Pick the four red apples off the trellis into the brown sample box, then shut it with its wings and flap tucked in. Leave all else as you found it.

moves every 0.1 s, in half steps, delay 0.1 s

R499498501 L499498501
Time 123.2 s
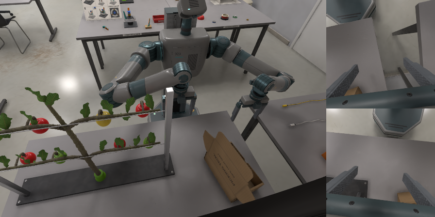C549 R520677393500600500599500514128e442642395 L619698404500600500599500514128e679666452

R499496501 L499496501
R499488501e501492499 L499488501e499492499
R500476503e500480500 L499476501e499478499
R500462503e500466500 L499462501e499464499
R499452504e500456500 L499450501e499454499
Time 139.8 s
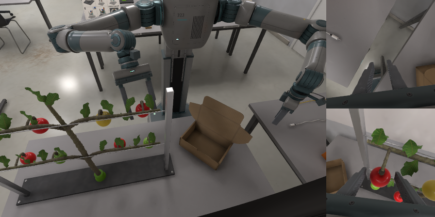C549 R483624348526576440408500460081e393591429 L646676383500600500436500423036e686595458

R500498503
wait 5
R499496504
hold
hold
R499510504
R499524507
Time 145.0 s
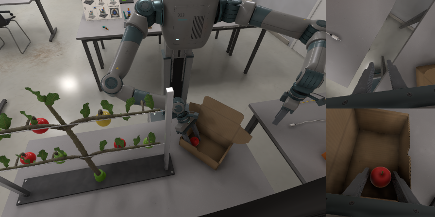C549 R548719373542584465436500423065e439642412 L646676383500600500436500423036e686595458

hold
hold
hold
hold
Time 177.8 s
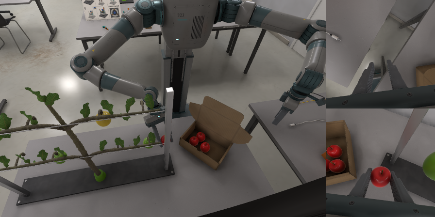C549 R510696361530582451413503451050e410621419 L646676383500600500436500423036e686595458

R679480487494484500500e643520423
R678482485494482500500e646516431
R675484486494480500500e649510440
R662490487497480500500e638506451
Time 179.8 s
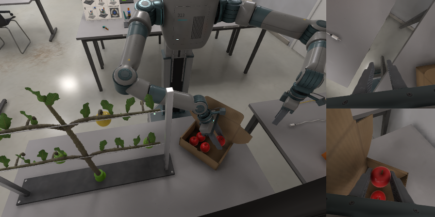C549 R577696361554581476460500408050e460620396 L646676383500600500436500423036e686595458

R505592510499482499500
R499596504
R497586503
R497566503
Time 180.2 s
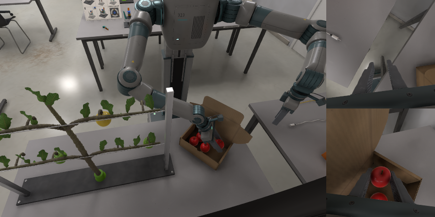C549 R579709363557581485475500403050e463624397 L646676383500600500436500423036e686595458

R497548503
R499528501
hold
hold
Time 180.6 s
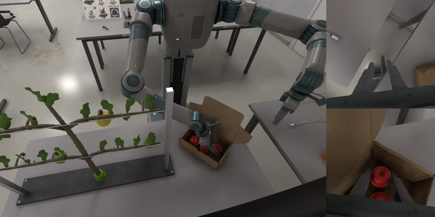C549 R579718363558580485475500403050e465630399 L646676383500600500436500423036e686595458

R497498503500500500515
R497498503
hold
hold
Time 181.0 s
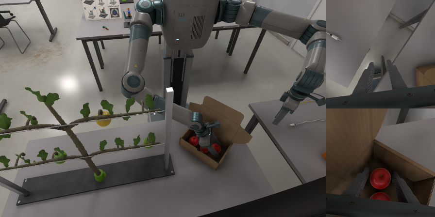C549 R579719363557580485475500403065e466630399 L646676383500600500436500423036e686595458

hold
hold
hold
hold
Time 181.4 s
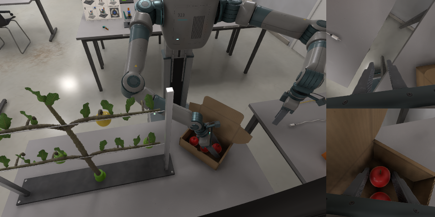C549 R578719363557580485475500403065e466630399 L646676383500600500436500423036e686595458

R496498502
R496500502
hold
hold
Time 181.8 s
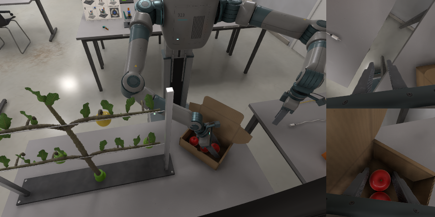C549 R578719363557580485475500403065e465630399 L646676383500600500436500423036e686595458

hold
hold
hold
hold
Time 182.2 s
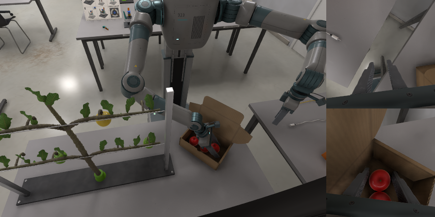C549 R578719363557580485475500403065e465631399 L646676383500600500436500423036e686595458

hold
hold
R497468503
R496436502 L496496502
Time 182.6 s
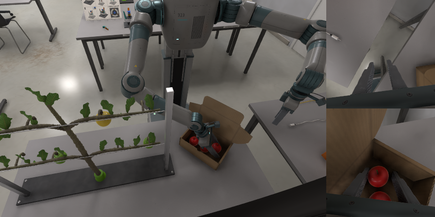C549 R578719363557580485475500403065e465631399 L646676383500600500436500423036e686595458

R490400502501504501500e478440480 L491494497501498501500
R479382505504508504500e472424477 L483490492503496503500
R451372514507516510500 L471484484503492506500
R420370527512522514500 L461480477504490507500
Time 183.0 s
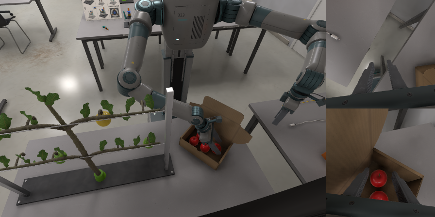C549 R577706363557581484473500404065e462623396 L645676383499600500437500423036e685595457

R392374539513526518500 L457476476504490507500
R376382551515526519515e410406503 L455474475504490507540
R369392561515524519500e404410512 L458474477504490507540
R367402572515524519500e406416519 L460474476503488508523
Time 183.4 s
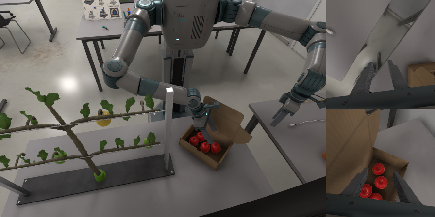C549 R563686368548586482460503408080e449608395 L639672379495600503441499419057e682594452

R376408589515524519500e420422521 L460472476505488510500
R390412608515526519500e431426521 L454468473505488510500
R421418629515530519500e471432508 L451464471506488508500
R453428647515532519500e514438494 L449464469506486508500
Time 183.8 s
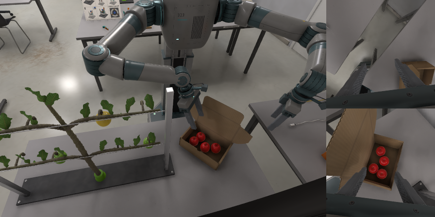C549 R543671381537592483447505415080e435595398 L633668374490599505446499416080e678593447

R488444659515534519500 L449466469506486508500
R515458662512534519500 L452468469505486510500
R531480655512534519500 L457478473505488510500
R533500640513534518500e644492463 L462492479505488510500
